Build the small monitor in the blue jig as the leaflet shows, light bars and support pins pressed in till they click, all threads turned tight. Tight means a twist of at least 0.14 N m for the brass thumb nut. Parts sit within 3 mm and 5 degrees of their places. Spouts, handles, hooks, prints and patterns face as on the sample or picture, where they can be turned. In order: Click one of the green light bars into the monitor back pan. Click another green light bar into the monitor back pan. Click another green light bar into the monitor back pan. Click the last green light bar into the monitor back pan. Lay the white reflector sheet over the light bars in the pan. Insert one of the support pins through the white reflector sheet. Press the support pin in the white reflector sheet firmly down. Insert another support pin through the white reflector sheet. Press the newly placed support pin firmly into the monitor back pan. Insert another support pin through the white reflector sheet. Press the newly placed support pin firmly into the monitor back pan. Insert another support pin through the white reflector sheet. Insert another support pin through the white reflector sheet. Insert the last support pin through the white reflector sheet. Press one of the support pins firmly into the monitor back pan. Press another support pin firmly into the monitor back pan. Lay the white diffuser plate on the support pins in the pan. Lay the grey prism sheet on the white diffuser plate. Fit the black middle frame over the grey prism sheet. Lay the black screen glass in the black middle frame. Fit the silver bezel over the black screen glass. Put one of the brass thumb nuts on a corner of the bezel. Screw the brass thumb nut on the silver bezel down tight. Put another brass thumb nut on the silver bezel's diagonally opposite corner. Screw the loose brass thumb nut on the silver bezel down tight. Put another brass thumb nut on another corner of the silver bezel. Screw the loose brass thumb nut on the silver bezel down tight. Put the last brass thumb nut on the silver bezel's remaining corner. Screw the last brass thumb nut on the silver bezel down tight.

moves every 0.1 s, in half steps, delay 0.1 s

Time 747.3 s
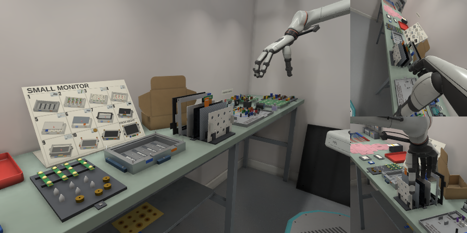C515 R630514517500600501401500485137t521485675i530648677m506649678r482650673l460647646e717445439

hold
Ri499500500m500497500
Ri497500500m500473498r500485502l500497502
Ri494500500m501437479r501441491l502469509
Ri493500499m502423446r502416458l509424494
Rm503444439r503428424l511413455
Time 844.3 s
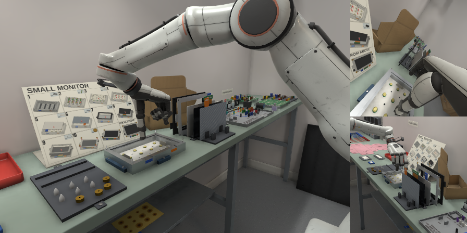C515 R481558437512598513562482577074t521502679i521631678m508562605r486557593l470555585e543481346

R470500456498486503500t500507500i500488500
R470500456499486502500t500512500i500488499
R469500458499486502500t500511500i500488491
R469502458496488502500t500510499i501488484
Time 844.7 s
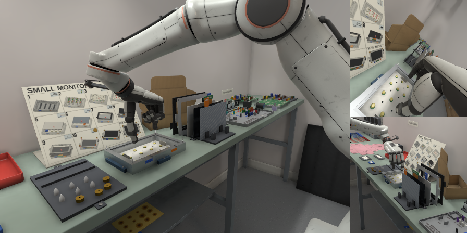C515 R474559428509599513554484583061t521507677i521616678m508562605r486557593l470555585e543479341

R471502459496488502500t500509499i502489481
R471500459498486503500t500510494i502490487
R470500456498486503500t501511488i502490494
R472500457498486503500t501510483i501490499
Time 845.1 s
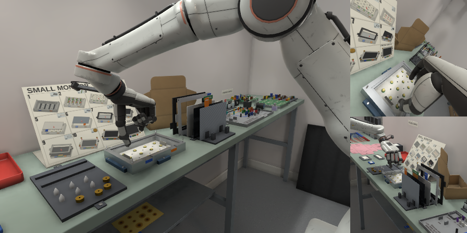C515 R466559419507599512545486588040t522520675i523600658m508562605r486557593l470555585e543477337

R471504459497486500500t501510484i501489500
R471504459497488500500t501510490i500495500
R469504458498488503500t501510495i500495499
R471504459498486503500t501508499i500497500
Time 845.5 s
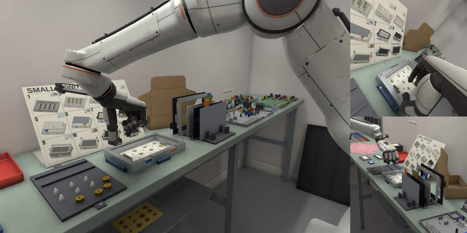C515 R459560409505599512536487592020t523534656i525589657m509561605r486557593l470555585e542477333

R471504459496486502500t501505500
R471504459496486502500t501503500
R471504459497486500500t500503499
R471506459499486502500t500504499
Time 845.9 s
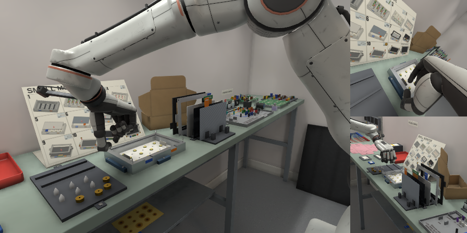C515 R451562400503599510526489596011t524542655i525587657m509561605r486557593l470555585e542477330

R469506458498486503500t500504500
R472508460496488502500t501502499i501496498l500500499
R472508460496488502500t500500501i500499499l500500499
R471510459496486502500t500501499i500497498
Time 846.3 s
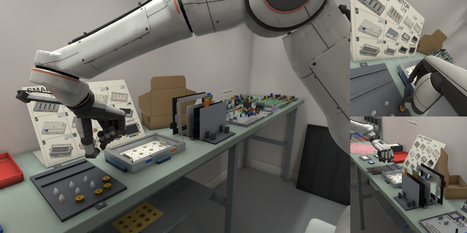C515 R444564391501600509516491598007t524546654i525586657m509561605r486557593l470555585e540477327

R471510459496486502500t500501501i500501501l500500501
R471510459497486500500l500500501
R471512462499486502500i500501501
R471514459498486503500
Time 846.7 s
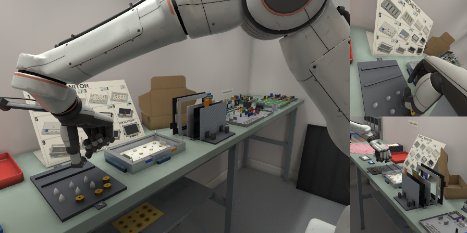C515 R437566381501600507506493600006t525547655i525586657m509561605r486557593l470555585e538478325

R474516461496488502500
R473516463497486500500
R474518464497486500500
R476518465496488502500
